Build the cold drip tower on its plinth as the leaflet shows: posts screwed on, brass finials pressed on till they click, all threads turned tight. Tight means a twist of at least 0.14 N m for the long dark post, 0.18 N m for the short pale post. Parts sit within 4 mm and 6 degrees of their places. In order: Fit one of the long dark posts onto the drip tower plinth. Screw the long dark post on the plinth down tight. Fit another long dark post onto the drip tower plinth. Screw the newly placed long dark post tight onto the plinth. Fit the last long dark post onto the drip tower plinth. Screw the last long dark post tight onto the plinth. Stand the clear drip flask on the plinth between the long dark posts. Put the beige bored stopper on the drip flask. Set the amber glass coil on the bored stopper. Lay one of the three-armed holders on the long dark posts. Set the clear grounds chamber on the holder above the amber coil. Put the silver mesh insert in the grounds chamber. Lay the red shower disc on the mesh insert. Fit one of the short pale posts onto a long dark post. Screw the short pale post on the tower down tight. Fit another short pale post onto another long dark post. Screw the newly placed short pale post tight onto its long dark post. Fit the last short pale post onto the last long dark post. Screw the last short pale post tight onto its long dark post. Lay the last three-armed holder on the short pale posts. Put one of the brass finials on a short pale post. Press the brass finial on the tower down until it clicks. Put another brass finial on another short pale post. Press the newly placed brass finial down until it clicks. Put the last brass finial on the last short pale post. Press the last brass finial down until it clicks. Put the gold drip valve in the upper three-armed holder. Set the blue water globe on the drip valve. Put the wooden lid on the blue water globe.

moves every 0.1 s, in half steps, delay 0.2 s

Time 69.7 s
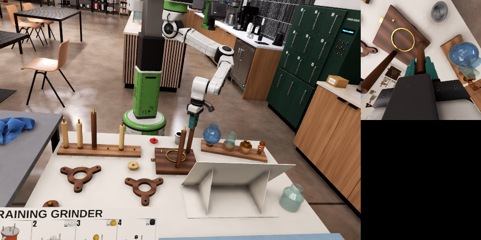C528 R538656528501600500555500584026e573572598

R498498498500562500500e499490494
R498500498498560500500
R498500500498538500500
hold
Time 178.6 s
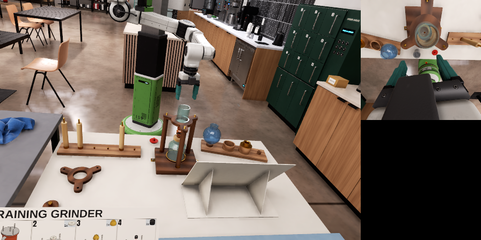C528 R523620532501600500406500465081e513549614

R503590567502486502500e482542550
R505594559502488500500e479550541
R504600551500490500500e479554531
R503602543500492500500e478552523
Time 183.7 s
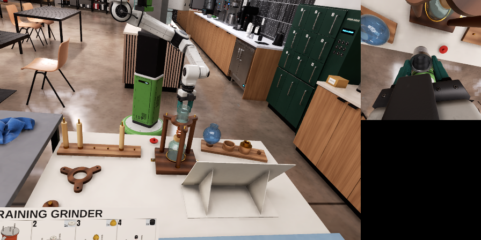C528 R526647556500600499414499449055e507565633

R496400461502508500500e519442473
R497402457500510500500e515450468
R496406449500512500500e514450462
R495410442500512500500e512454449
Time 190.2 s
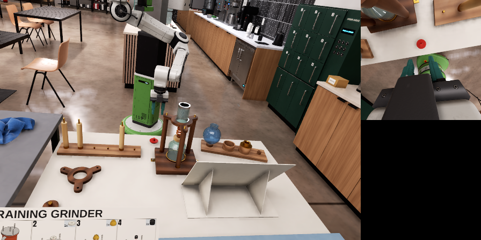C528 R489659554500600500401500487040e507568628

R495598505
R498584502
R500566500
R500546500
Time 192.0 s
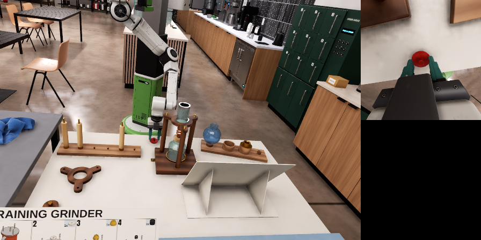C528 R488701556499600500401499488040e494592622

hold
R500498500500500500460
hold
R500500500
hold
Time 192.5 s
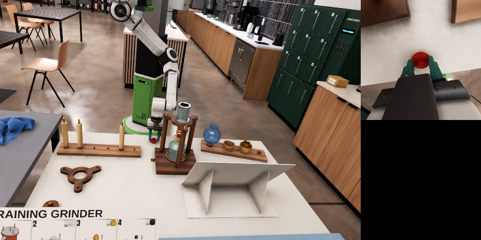C528 R488702556499600500401499488040e494593621

hold
hold
hold
hold
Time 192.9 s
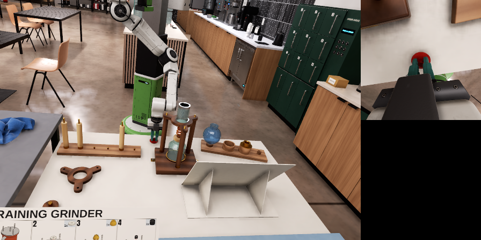C528 R489702556499600500401499488015e494593621

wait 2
R500484500
R500466500
R502438498e526462514
R500414498
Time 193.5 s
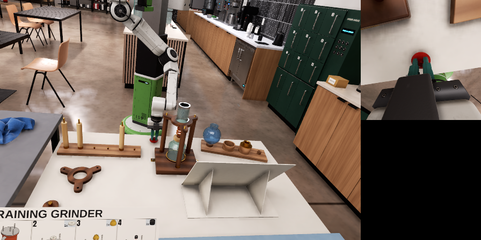C528 R488700556500600500401500488015e494592622

R505400497
R508396491
R512396486
R513398482
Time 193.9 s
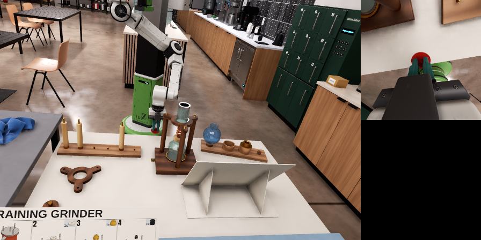C528 R489681555500600500401500488015e500583626

R518398479500498500500
R520400475e526442492
R523402471500498500500
R525402468
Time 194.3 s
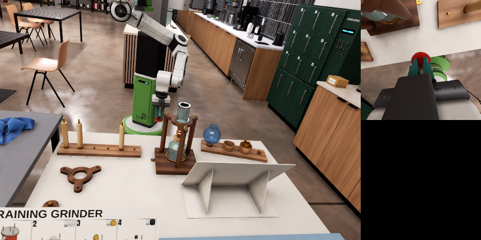C528 R493659551500600500401500487015e506572627

R530404464500496500500
R532408463
R533410459500498500500e515450470
R536412455500496500500e514448466
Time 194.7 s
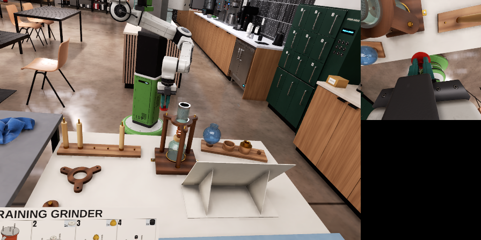C528 R498638544500600500401500485015e510560623

R540414452e511452459
R543418450500496500500e509456459
R545422447500496500500e506460452
R546428443500496500500e503464446
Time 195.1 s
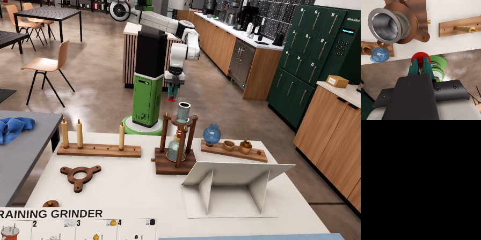C528 R507620534500600500401500483015e513549616

R548442441500496500500e499470441
R548462443e497476445
R538494455498498500500
R527522468
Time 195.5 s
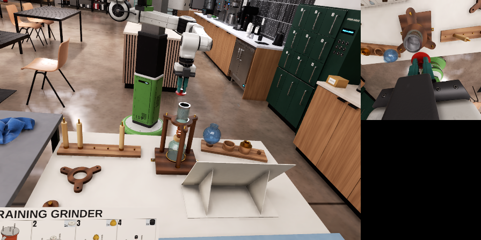C528 R517606521499600501402499480015e514542605

R515530484500498498500
R505524495
R500512500
R500504500
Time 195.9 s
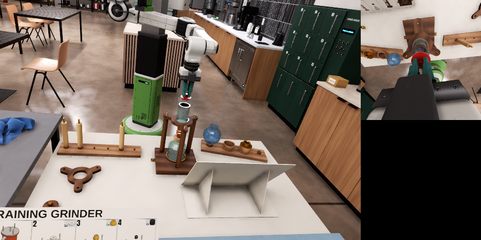C528 R521609515499600500402500479015e513543597

hold
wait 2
R500508500
R500518500
R498522500
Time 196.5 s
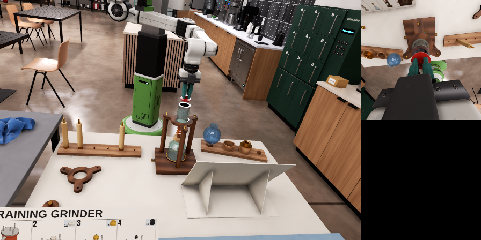C528 R521611515500600500402500479015e512544597

R498520500
R500520500
R500518500498500500500
R500516500
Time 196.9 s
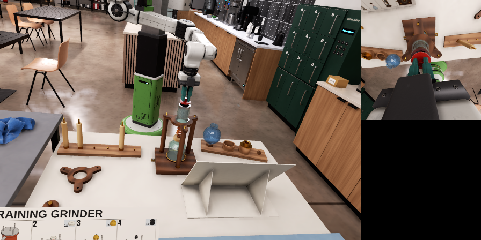C528 R521615515500600500402500479015e512546596

R500514500
hold
hold
R500504500500500500517
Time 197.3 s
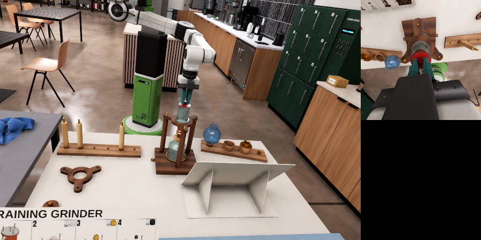C528 R521618515500600499402500479015e512548597

hold
hold
hold
hold
hold
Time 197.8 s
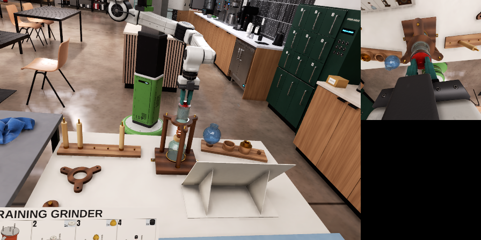C528 R521619515500600500402500479027e512549597

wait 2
R500484500
R496468499
R484456501500496500500e504472503
R465454504500492500519e505468507
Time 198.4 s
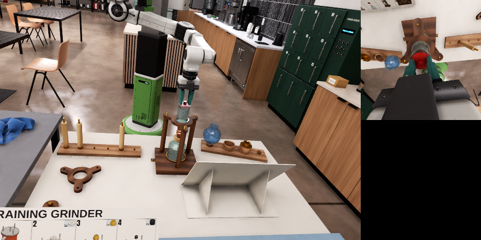C528 R521618515500600500402500479032e512548597

R436468506500488500500e504478511
R412492506500484500500e501498504
R402514504502482500500e498510498
R400528504502480502500e497518493
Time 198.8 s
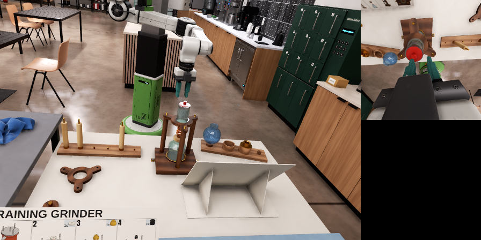C528 R514610516500600499404500473032e513543598

R402538504500480502500e496524489
R406542507500482500500
R408546507500482500500
R408550505500484500500
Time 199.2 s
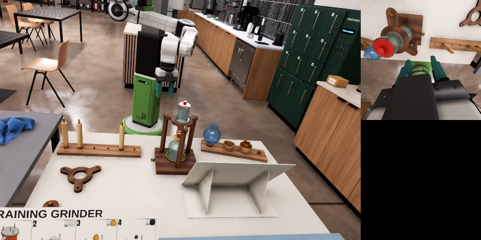C528 R493615517500600499408500460051e512546597

R412554506500484502500
R414556504500484502500e483540467
R416558505500484500500e481538465
R418560505500484500500e477546466
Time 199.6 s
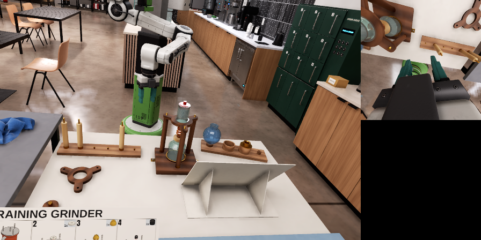C528 R473625518500600500414500449051e510555592

R422564506500484500500e473552467
R428566505500486500500e471552469
R445562503500490500500e473546477
R461554504500492502500e478538486
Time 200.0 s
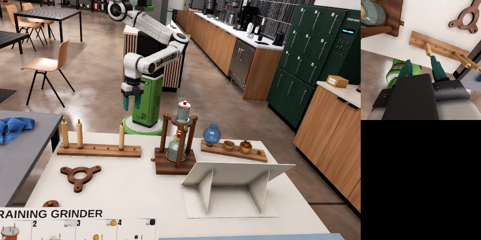C528 R456639519500600500421500439051e505564584

R477538502
R490524500
R498512500
hold
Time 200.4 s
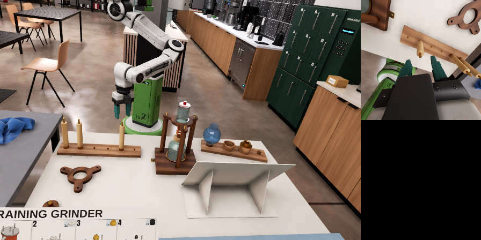C528 R447650520500600500425500434051e500572581

hold
hold
hold
R504510503
R506524503500500498500
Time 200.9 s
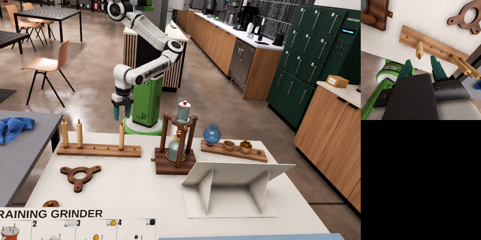C528 R446652520500600500425499434051e500573581

R506540503
R502552502
R500558502
R500558500
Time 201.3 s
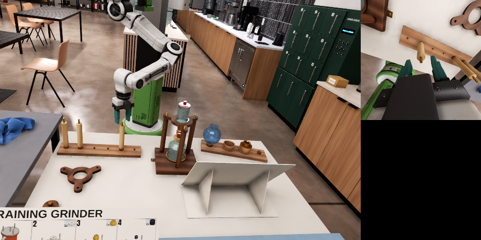C528 R447658521500600500425500434051e499576581

R500554500e485522495
R500550500
R500536500
R500522500
